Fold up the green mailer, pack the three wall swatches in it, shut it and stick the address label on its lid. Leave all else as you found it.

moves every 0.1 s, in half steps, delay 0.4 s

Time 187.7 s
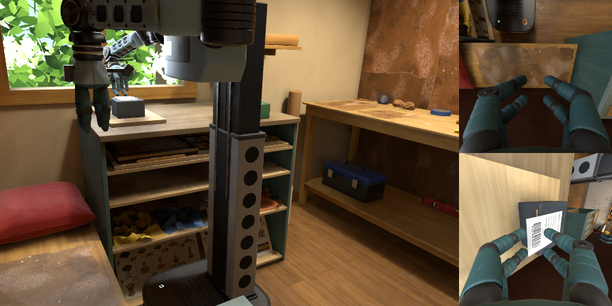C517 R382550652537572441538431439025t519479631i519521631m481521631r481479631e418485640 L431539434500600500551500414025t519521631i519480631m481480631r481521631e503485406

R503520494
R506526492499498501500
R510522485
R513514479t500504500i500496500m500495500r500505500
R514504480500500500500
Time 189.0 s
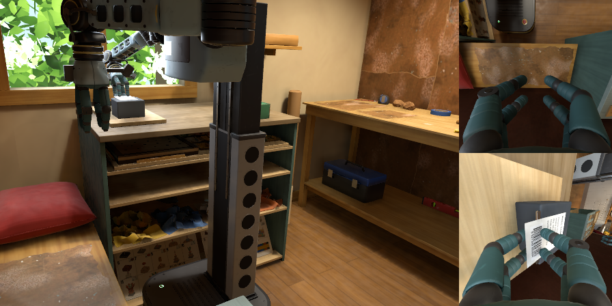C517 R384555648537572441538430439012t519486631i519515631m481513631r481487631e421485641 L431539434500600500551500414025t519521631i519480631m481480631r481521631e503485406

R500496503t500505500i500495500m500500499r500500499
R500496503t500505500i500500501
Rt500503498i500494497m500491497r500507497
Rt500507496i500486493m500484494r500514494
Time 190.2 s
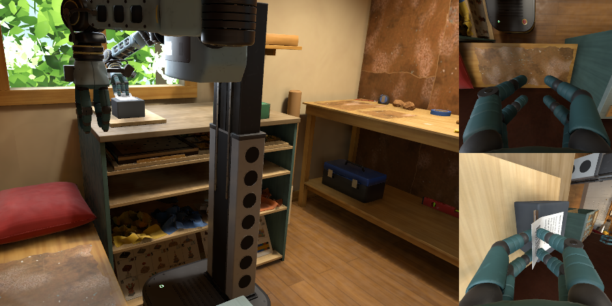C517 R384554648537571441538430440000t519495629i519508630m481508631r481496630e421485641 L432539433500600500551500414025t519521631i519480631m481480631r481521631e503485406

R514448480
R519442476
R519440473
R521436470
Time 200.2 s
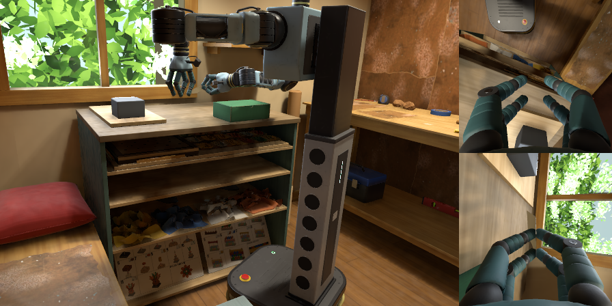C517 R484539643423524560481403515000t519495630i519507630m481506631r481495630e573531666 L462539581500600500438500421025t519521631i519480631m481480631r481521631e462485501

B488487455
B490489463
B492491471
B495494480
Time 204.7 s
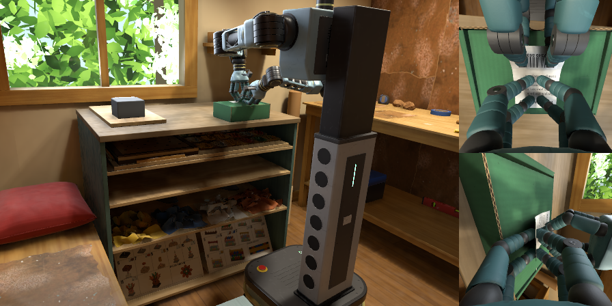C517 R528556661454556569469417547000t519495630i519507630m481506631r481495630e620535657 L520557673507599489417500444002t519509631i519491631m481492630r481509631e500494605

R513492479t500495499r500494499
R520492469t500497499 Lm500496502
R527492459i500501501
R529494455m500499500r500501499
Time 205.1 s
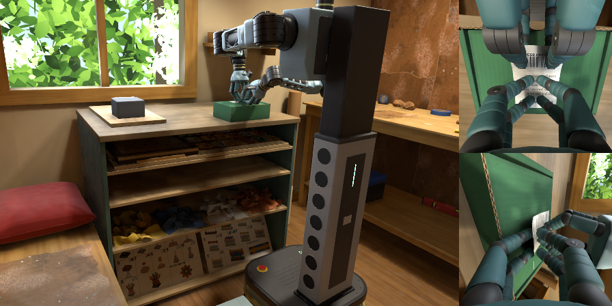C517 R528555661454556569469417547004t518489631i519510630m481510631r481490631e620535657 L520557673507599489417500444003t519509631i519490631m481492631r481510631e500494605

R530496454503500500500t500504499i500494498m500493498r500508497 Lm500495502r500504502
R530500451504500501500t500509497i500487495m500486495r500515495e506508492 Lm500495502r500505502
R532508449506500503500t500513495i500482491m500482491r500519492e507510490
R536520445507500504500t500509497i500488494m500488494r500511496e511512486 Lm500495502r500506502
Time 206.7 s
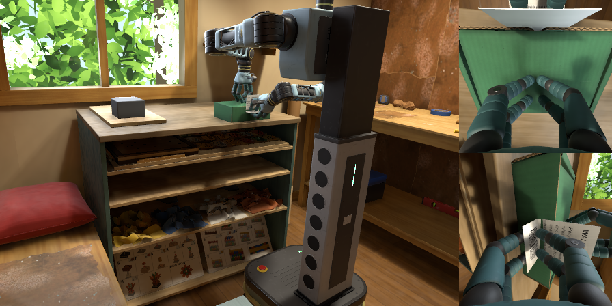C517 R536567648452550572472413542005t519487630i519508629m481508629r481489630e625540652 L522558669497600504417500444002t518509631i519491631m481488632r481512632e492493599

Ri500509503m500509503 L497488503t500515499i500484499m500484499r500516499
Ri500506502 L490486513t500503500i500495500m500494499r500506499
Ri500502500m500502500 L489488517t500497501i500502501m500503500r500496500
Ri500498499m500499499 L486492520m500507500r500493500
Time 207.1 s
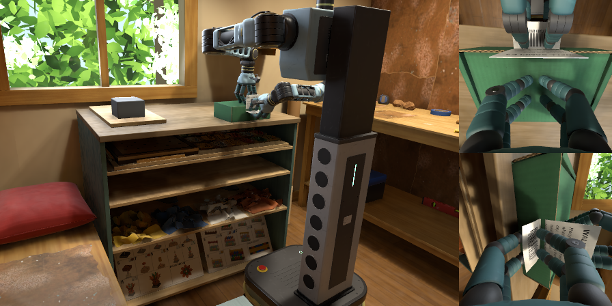C517 R536567648452550572472414542007t519486631i519510629m481510630r481487631e625540652 L526558664497600504417500444013t518515631i519486631m481483632r481517632e489493597

Ri500497499m500497499 L486494523t500497500i500504500r500493500
L484496524m500504500
Ri500498500 L484498524
Rm500498500 L484498524
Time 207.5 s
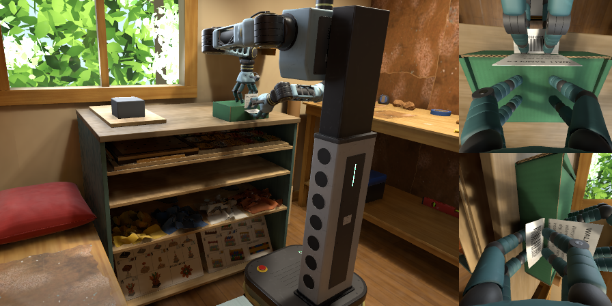C517 R536567649452550572472413542015t519486631i519518632m481518632r481487631e625540653 L525557665498600503417500444036t518526631i519474631m481471631r481530631e490492597

L487498521
Rm500499500 L487500518
L490508513
L494516508
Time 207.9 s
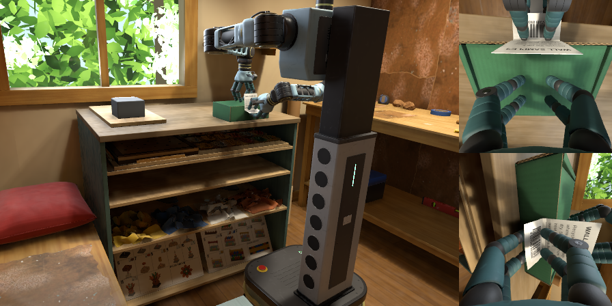C517 R536567649452550572472413542013t519486631i519515631m481515631r481487631e625540652 L522556669498600503417500444030t518523631i519477631m481477631r481523631e491492599

L500516500
L506512492
L513508479
L520508469
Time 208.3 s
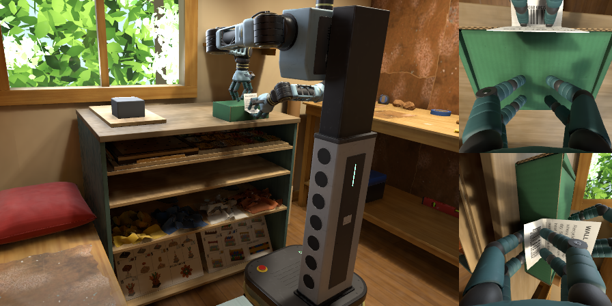C517 R536567649452550572472413542012t519486631i519514631m481514631r481487631e625540652 L520556673498600503417500444030t518523631i519477631m481477631r481523631e493492600

L526508461
L527508456
L527508456e482500484
L526508461e486498489
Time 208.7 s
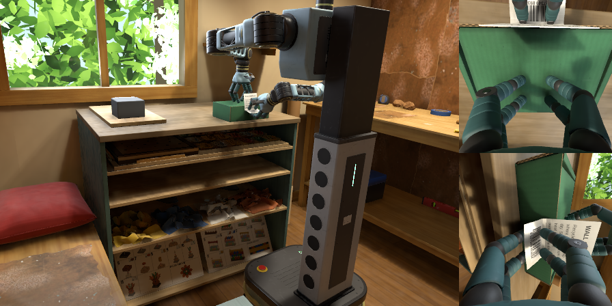C517 R536567649452550572472413542012t519486631i519514631m481514631r481487631e625540652 L520558673498600503417500444029t518523631i519478631m481477631r481523631e493493600

L519508470i500499501
R501498496t500496500i500504500m500504500r500495500 L513506479
R507496490 L507496487t501500501
R514492483t500495500i500505500m500506500r500494500 L501484490t501507501i500491501m500493500r500506500
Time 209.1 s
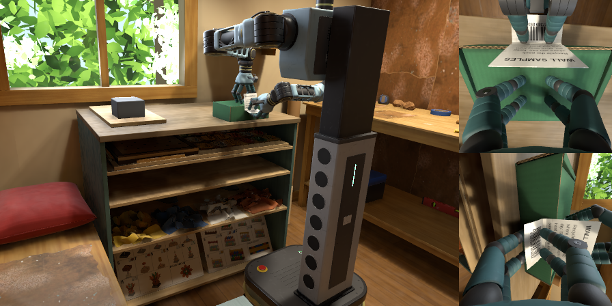C517 R536567649452550572472413542012t519486631i519514631m481514631r481487631e625540653 L524558667498600504417500444028t518522631i519478631m481477631r481523631e490494597

R527482479t500485500i500516500m500516500r500484500 L487468482t501522500i500477500m500480500r500520500
R540474481t500485500i500515500m500515500r500485500 L471452467t500522500i500478500m500480500r500520500
R552464491m500512500e531490517 L447444443499500499500t499514499i500486499
R561458505 L424444423
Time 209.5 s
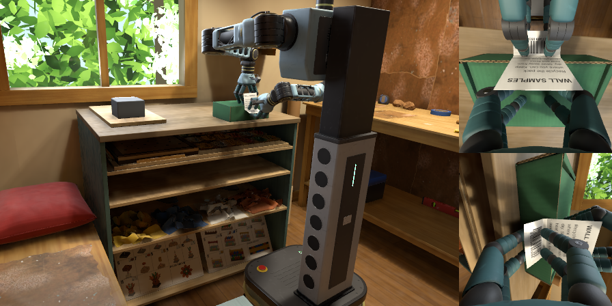C517 R536567649452550572472413542017t519483631i519516631m481516631r481484631e625540652 L526558664498600503417500444028t518522631i519478631m481477631r481523631e489493596

R555460513 L410444412496500499500
R545466515 L403446404t500499500m500499500r500501500
R530478510 L402444403496500499500e440470391
L405446403496500499500
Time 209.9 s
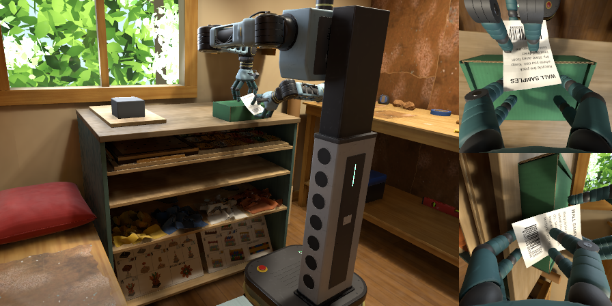C517 R541563646452550572472414542045t519469631i519530632m481531631r481469631e628540653 L522552659498600503417500444069t519543631i519458631m481459631r481540631e484490592

L417454416496500499500
L434464433496500499500
R501500499 L461478457
L482488479
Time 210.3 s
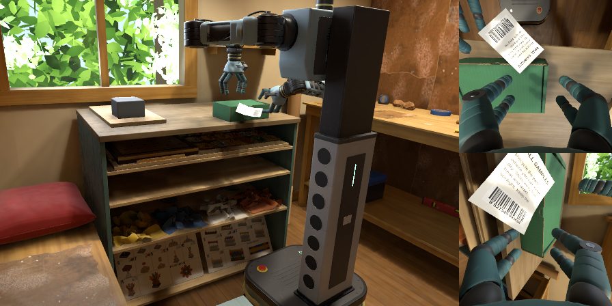C517 R549558648451550571472414542049t519467631i519533631m481533631r481467631e634537656 L508544645499600502417500444070t518543631i519457631m481457631r481543631e473487576

hold
hold
L501498499
hold
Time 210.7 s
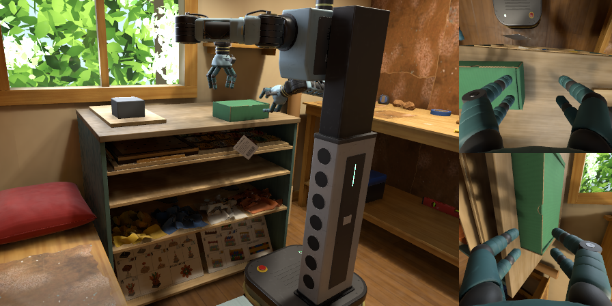C517 R549557648452550572472413542049t519467631i519533631m481533631r481467631e635537657 L496537634500600501417501444070t518543631i519457631m481457631r481543631e468484562

hold
hold
L500498500
hold
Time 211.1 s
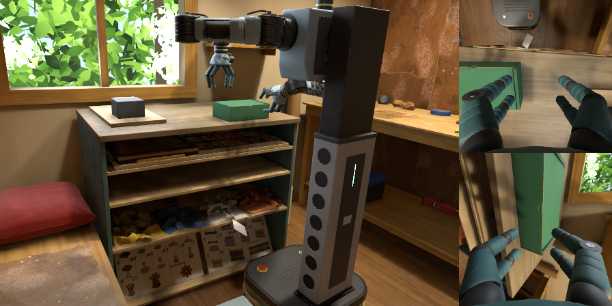C517 R550558648452550572472413542049t519467631i519533631m481533631r481467631e635537657 L495537633500600500417500444070t518543631i519457631m481457631r481543631e468483561

hold
hold
hold
hold
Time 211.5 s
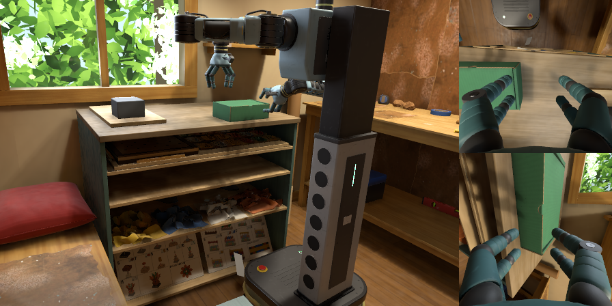C517 R549558648452550572472413542049t519467631i519533631m481533631r481467631e635537657 L495537633500600500417500444070t518543631i519457631m481457631r481543631e468483561

hold
hold
B493500498
B480501494
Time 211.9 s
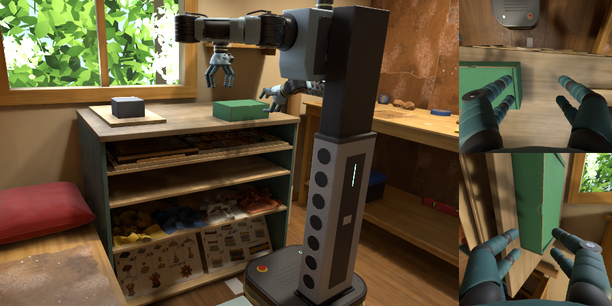C517 R549558648452550572472413542049t519467631i519533631m481533631r481467631e635537657 L495537633500600500417500444070t518543631i519457631m481457631r481543631e468483561

R503498494 B464501490
B451502486
B443502484
B443502484
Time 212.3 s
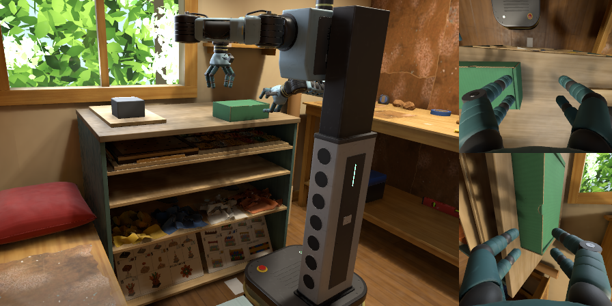C517 R550558648452550572472414542049t519467631i519533631m481533631r481467631e635537656 L495537633500600500417500444070t518543631i519457631m481457631r481543631e469483561

L500502503 B449502486
B460502489
B475501493
hold
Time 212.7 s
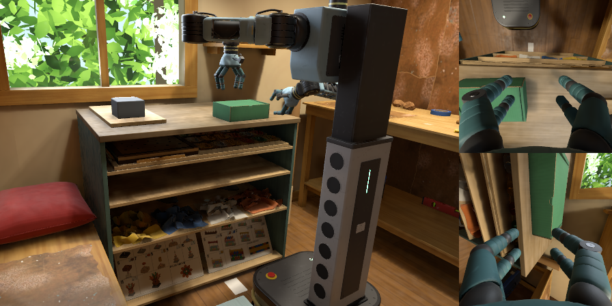C517 R563557633455550574474413543049t519467631i519533631m481533631r481467631e648537639 L508536620500600500415500448070t518543631i519457631m481457631r481543631e478483550

hold
hold
hold
hold
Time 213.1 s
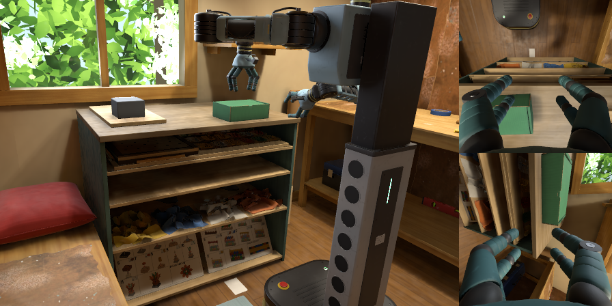C517 R575557619457550575476413543049t519467631i519533631m481533631r481467631e660537622 L520536608500600501413500450070t518543631i519457631m481457631r481543631e487484540

R506496492
hold
hold
hold
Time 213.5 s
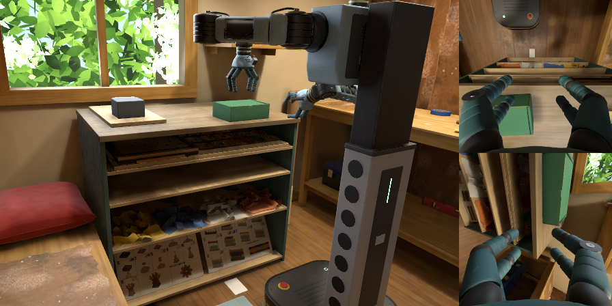C517 R574558621457550575475414544049t519467631i519533631m481533631r481467631e660537622 L519537610500600500413500450070t518543631i519457631m481457631r481543631e487483540

hold
hold
R501496507503492503500t500504500i500496500m500496500r500503500
R497494520504480507500t500505500i500495500m500495500r500505500
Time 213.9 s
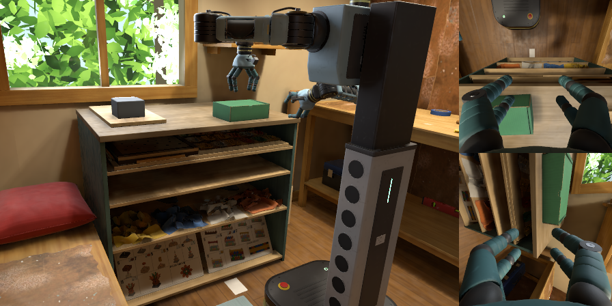C517 R574557620457550575475413544049t519467631i519533631m481533631r481467631e660537622 L519537609500600500413500450070t518543631i519457631m481457631r481543631e487483539

R493492541507464513500t500505500i500495500m500495500
R490488555508450517500t500510500i500490500m500490500r500510500
R490484564511442520500t500503500i500495499m500496499r500504500
R495480561513436521500t500507498i500489497m500489497r500510498
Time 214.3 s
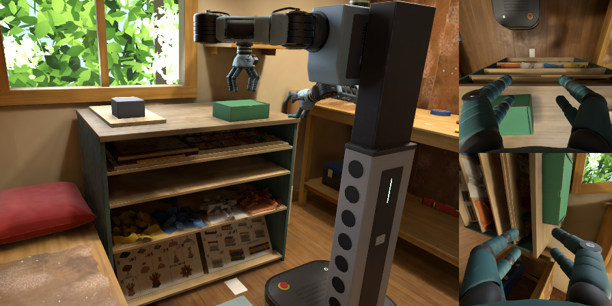C517 R574557620457550575475413543048t519468631i519532631m481532631r481467631e660537622 L519537609500600500413500450070t518543631i519457631m481457631r481543631e487483539

R508472542513434521500t500504500i500495500m500495500r500505500
R522462520513434521500
R538452496513434521500t500501500i500497500m500498500r500503500
R548444481514434523500t500507498i500488497m500489497r500512497
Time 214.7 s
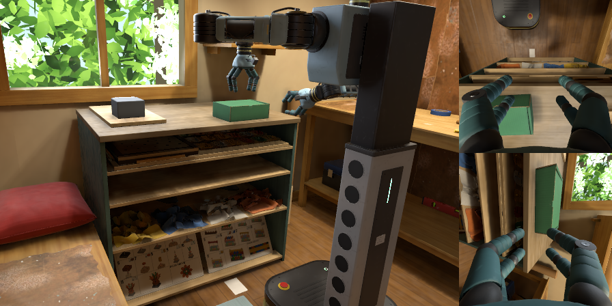C517 R572556628437543565474410534031t519477631i519524631m481524631r481475631e673528629 L519537609500600500413500450070t518543631i519457631m481457631r481543631e487483539

R551448472513438521500t500501500i500501500m500500501r500501500
R548454469511444517500i500503501m500502501
R543464472510450513500
R537470478508458509500r500497501
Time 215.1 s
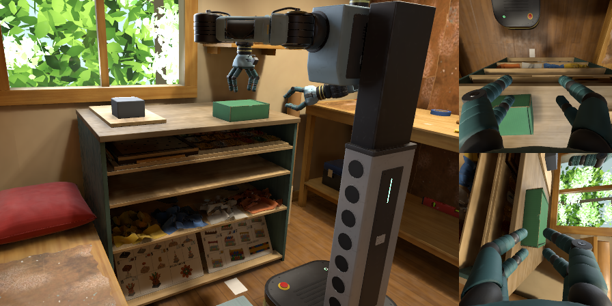C517 R573550632414529541476405518022t519480631i519519631m481519631r481480631e691512631 L519537609500600500413500450070t518543631i519457631m481457631r481543631e487483539

R530478482508466506500
R518486487506478503500
hold
R503498494
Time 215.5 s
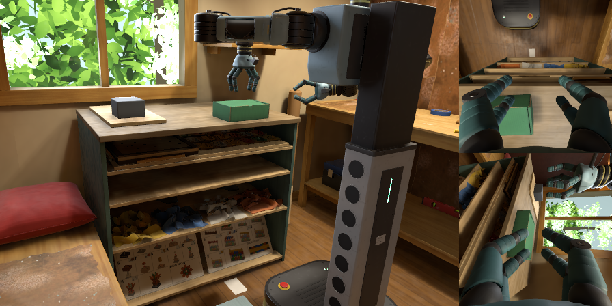C517 R580541628402517514484401505020t519482631i519518631m481518631r481483630e703500625 L519537609500600500413500450070t518543631i519457631m481457631r481543631e487483539

hold
hold
hold
Lt500502500i500498500m500498500r500502500
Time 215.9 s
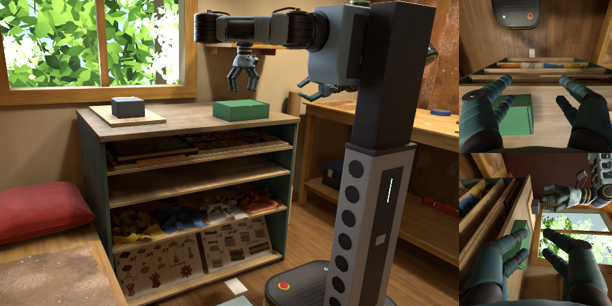C517 R584538626401514500486401500021t519482631i519519631m481519631r481481631e706495623 L519537609500600500413500450070t518543631i519457631m481457631r481543631e487483539

Lt500509501i500492501m500492501r500509501
Lt500514501i500484501m500484501r500517501
Lt500519500i500481500m500480500r500520500
Lt500513500i500484499m500484499r500516499
Lt500509499
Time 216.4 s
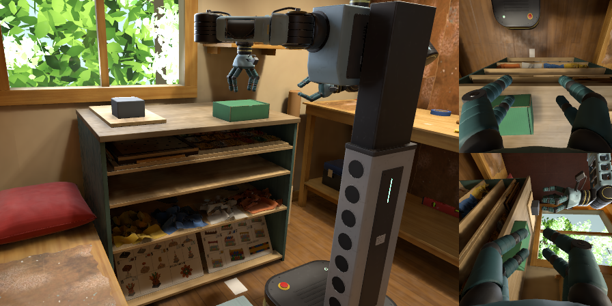C517 R584538626401514499486401500021t519482631i519519631m481519631r481481631e706495623 L519537609500600500413500450070t518543631i519457631m481457631r481543631e487483539

hold
hold
hold
R500502497 L500502497
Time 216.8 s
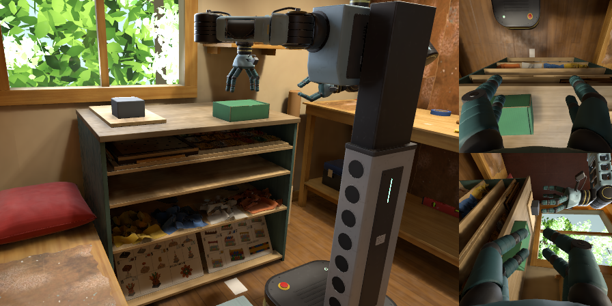C517 R584538626401514499486401500021t519482631i519519631m481519631r481481631e706495623 L519537609500600500413500450108t518562632i519438631m481438632r481562632e487483539

R500506497e497504506 L500506497e501508501
R500514497e497510506 L500514497e501516501
R501522499e497522503 L501522499e499524501
R501532499e499532501 L501530499e500532503
R500540497e499542501 L501540499e501542501
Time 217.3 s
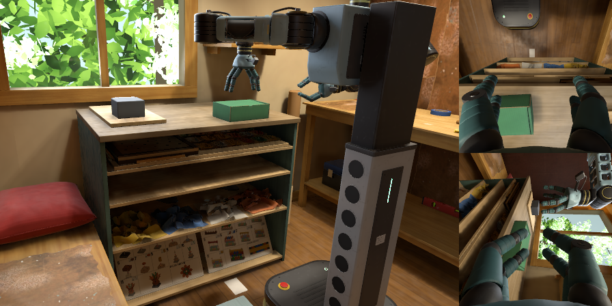C517 R584538625401514499486401500021t519482631i519519631m481519631r481481631e706495623 L519537609500600500413500450112t518566631i519434631m481434631r481566631e487483539

R500548497e499550501 L500548497e501550501
R500556497e499556501 L500556497e501556501
R500564497e497562503 L500564497e501560501
R500568497e497564503 L501568499e501562501
